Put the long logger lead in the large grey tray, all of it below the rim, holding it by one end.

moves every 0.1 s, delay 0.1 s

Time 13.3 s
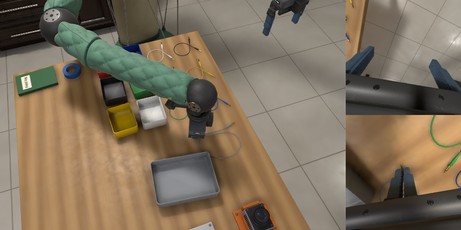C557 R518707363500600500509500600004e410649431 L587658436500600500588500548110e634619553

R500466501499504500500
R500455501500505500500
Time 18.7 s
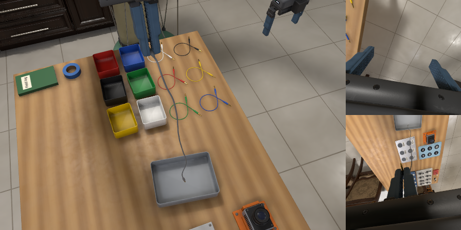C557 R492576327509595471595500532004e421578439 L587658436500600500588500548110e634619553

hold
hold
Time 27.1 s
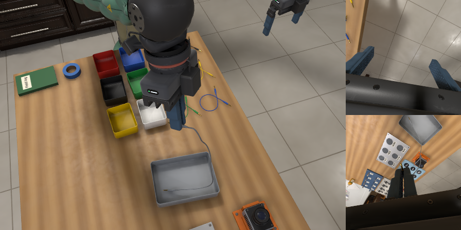C557 R501614317511596473543519588004e425596433 L587658436500600500588500548110e634619553

R479511503504490505500
R480511503503489505500
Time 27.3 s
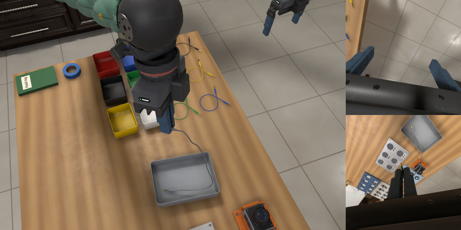C557 R496617317508597477536518591004e423598433 L587658436500600500588500548110e634619553

R481511501502488504500e513504501
R483510501502487504500
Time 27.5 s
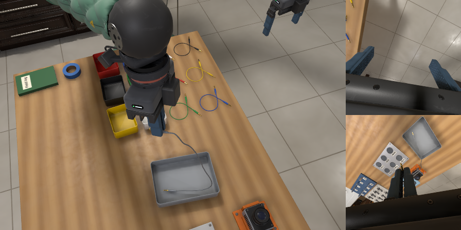C557 R492620317507598480527518595004e421599432 L587658436500600500588500548110e633619553

R485507501502487504500
R487509501501486503500
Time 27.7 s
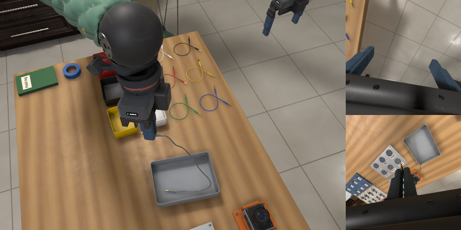C557 R489622317506598481520517596004e419599432 L587658436500600500588500548110e634619553

R489509500500486503500
R490508498500486503500
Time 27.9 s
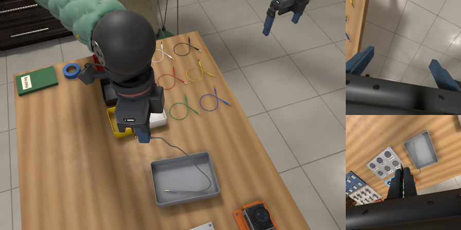C557 R485625316506598483506516598004e418600432 L587658436500600500588500548110e633619553

R491508498499485503500
R492507498498485503500
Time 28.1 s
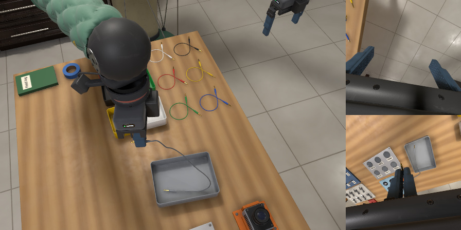C557 R483627315505599484495516599004e417601432 L587658436500600500588500548110e634619553

R493507497498485502500
R495507496497485502500
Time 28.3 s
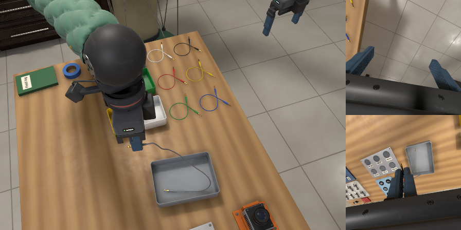C557 R481629314505598483483518597004e416602432 L587658436500600500588500548110e633619553

R496508495496485503500
R498507494496485503500
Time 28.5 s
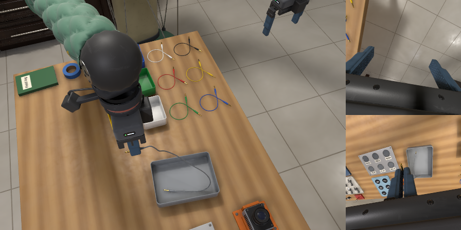C557 R480631312505598481472519594004e415604431 L587658436500600500588500548110e633619553

R499507493495485502500
R500507492494485502500
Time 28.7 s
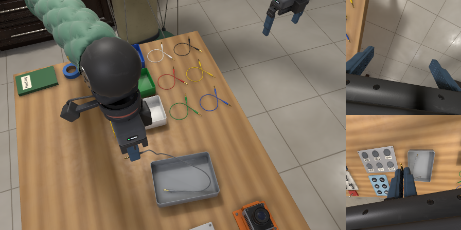C557 R480633310506598479461521590004e415605431 L587658436500600500588500548110e633619553

R499508492494485502500
R502508492494486503500
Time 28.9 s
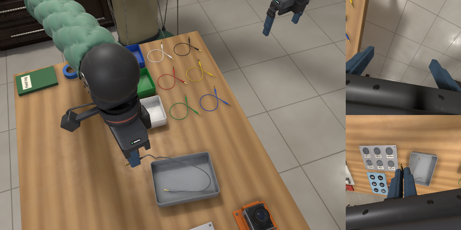C557 R480635308507597476450524583004e414606431 L587658436500600500588500548110e633619553

R503509491494486503500e526505501
R506509492493486503500
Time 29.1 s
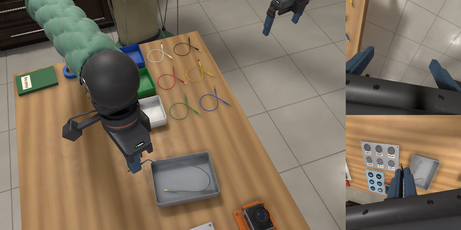C557 R480638305507596472441526576004e414608431 L587658436500600500588500548110e634619553

R507508494493487502500
R509511495494487503500
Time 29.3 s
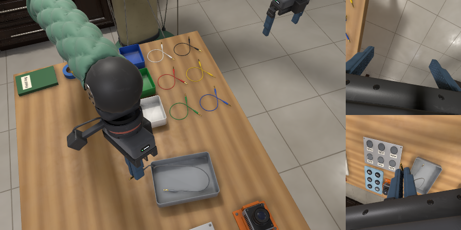C557 R482640303508594468433529568004e414608431 L587658436500600500588500548110e633619553

R511512496495487504500
R515513499496487504500
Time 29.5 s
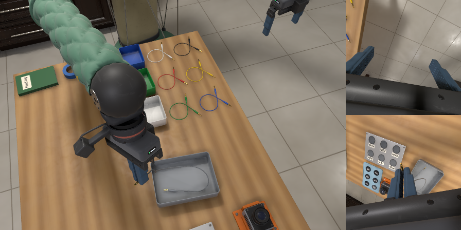C557 R484643301509593466425530560004e415610430 L587658436500600500588500548110e634619553

R518514501496486503500
R519515504497487503500
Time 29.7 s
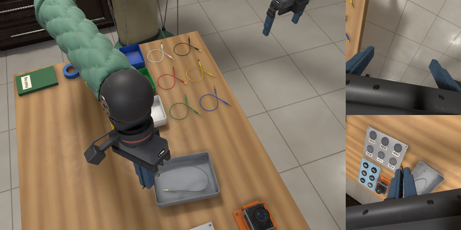C557 R487647300510593464419529551004e417611430 L587658436500600500588500548110e633619553

R521517506497487504500
R523519508498487504500
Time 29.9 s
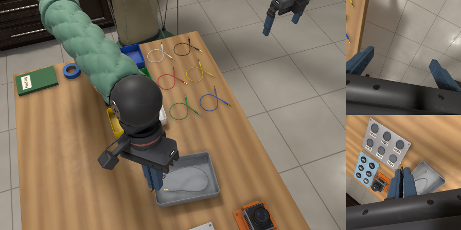C557 R492650301512592463413528542004e418614430 L587658436500600500588500548110e634619553

R524519510499488504500
R525520512500488504500
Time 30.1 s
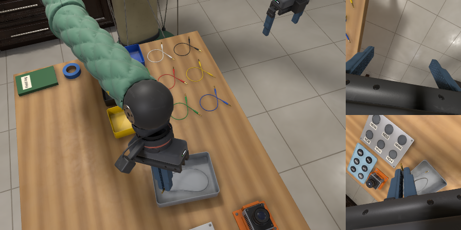C557 R497655302512592463409525533004e420616430 L587658436500600500588500548110e634619553

R525523514501487505500
R523524515502487505500
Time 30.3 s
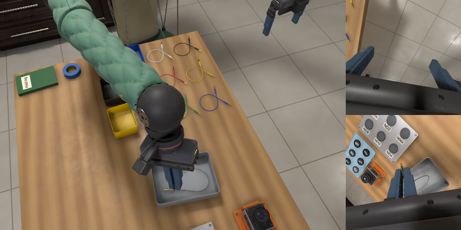C557 R502661304512593465405522524004e423618430 L587658436500600500588500548110e634619553

R522524516502488504500e538514504
R519526517502488504500e534514504
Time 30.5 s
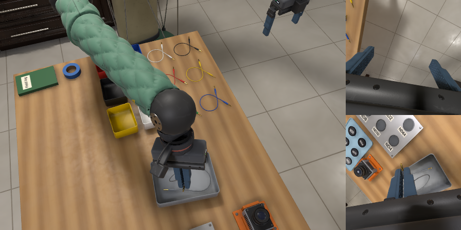C557 R508666307512594468403518515004e427621430 L587658436500600500588500548110e633619553

R517527518503488505500e536516505
R514529519504488505500e536519505
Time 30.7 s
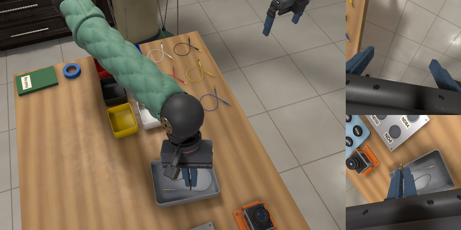C557 R511673310512595470401514506004e429623430 L587659436500600500588500548110e633620553

R511531519505487505500e534519507
R507533519505488505500
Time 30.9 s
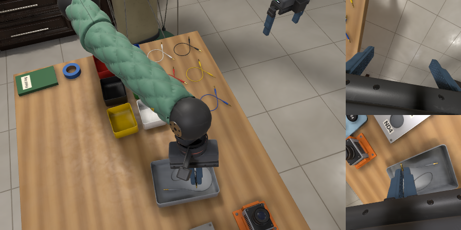C557 R514677313511596473401511500004e431626431 L587658436500600500588500548110e634619553

R505530517504488505500
R503527515503488504500
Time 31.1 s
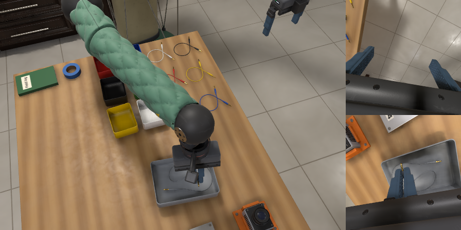C557 R516687318509597479401507488004e433629431 L587659436500600500588500548110e634619553

R501526513503489503500
R500522509502489503500
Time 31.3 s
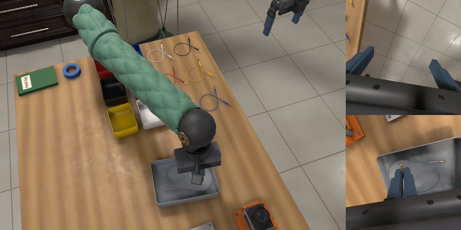C557 R517694320508598482402504479004e433633431 L587658436500600500588500548110e634619553

R500520505500489502500
R500515500497490501500
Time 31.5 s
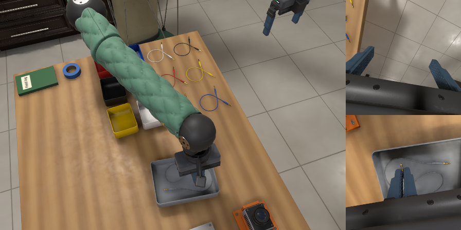C557 R517699321507598484404502471004e434635432 L587658436500600500588500548110e634619553

R500510496495491500500
R500504495495493500500
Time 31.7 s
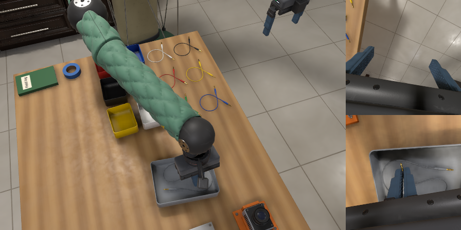C557 R517703321508598482407501464004e434638432 L587658436500600500588500548110e634619553

R500500496496496500500
R500498499
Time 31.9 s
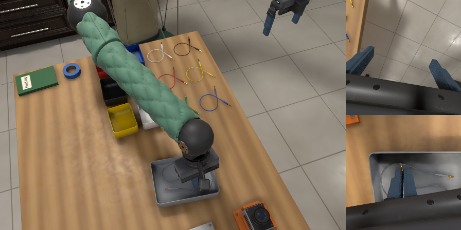C557 R518704319509597479409500459004e434639432 L587658436500600500588500548110e634619553

hold
hold
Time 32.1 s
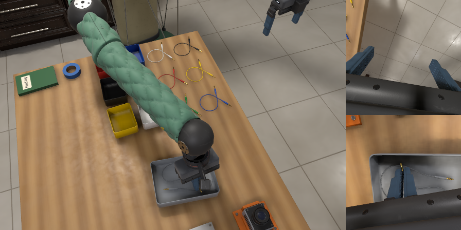C557 R518704319509597478409499459004e434639432 L587658436500600500588500548110e634619553

hold
hold
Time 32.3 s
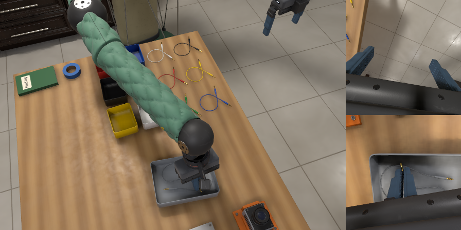C557 R518704319509597478409499459004e434639432 L587658436500600500588500548110e634619553

hold
hold
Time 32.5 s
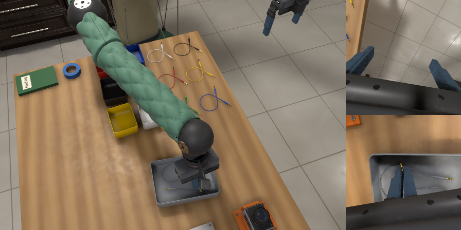C557 R518704318509597478409499459004e434639432 L587658436500600500588500548110e634619553

hold
R499498502500500500531
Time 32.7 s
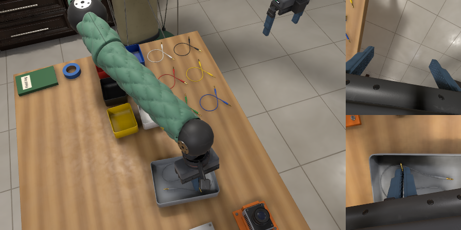C557 R518704318509597478409499459004e434639432 L587658436500600500588500548110e634619553

hold
hold
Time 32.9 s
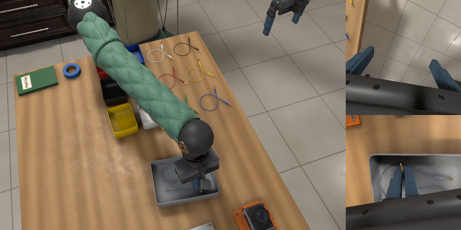C557 R518704318509597478409499459019e434639432 L587658436500600500588500548110e634619553

hold
R499493503
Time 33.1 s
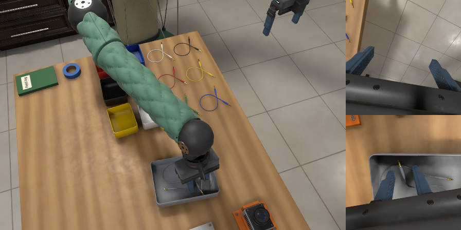C557 R518704318509597478409499459035e434639432 L587658436500600500588500548110e634619553

R499485503
R498473505499500499500e510490500
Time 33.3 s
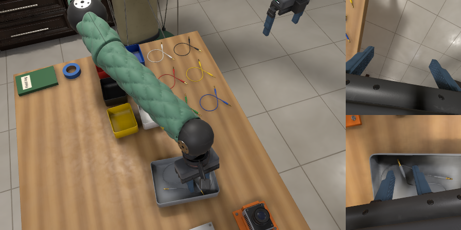C557 R518702319509597478409499459035e434639432 L587658436500600500588500548110e634619553

R496460510
R493452515
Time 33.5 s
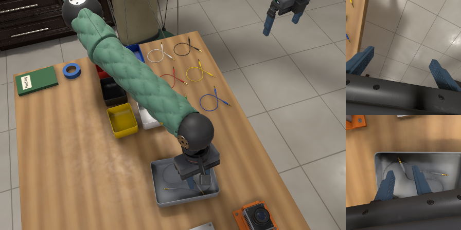C557 R517696320509597477409499459035e431636431 L587659436500600500588500548110e634619553

R492452520
R490454524
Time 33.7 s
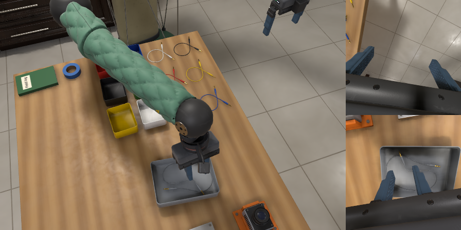C557 R516688322510597477409499459035e424631430 L587658436500600500588500548110e634619553

R488458528e481485499 Le496503493
R488463528e481486500
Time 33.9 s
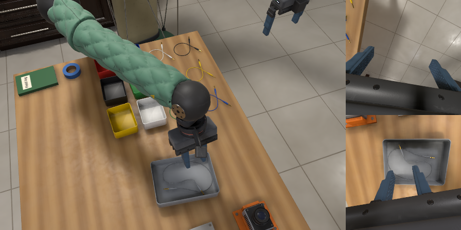C557 R513676328510597477409499459035e417627429 L587658436500600500588500548110e634619553

R490472524
R493481517
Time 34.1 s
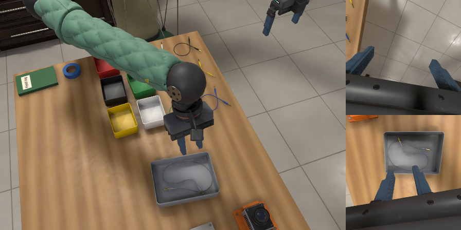C557 R511669334510597477409499459035e409622429 L587658436500600500588500548110e633619553

R498491508
hold
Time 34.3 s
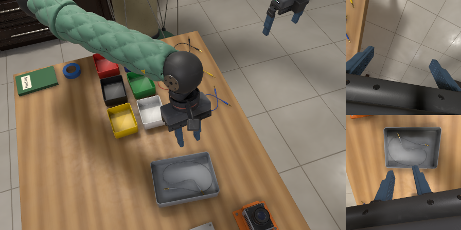C557 R510666337510597477409500459035e405621430 L587658436500600500588500548110e633619553

hold
hold
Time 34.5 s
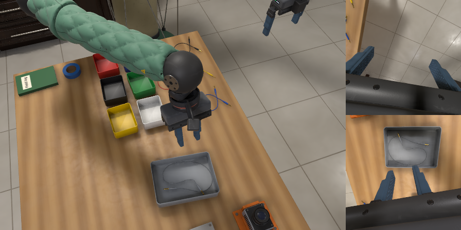C557 R510667337510597477409500459035e405621430 L587658436500600500588500548110e633619553

R499497502
hold
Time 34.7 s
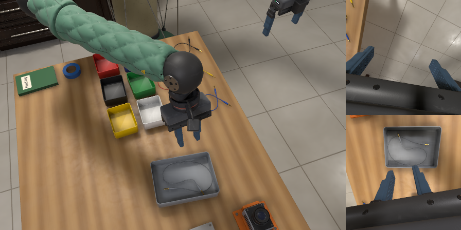C557 R510667337510597477409500459035e405621430 L587658436500600500588500548110e633619553

hold
hold
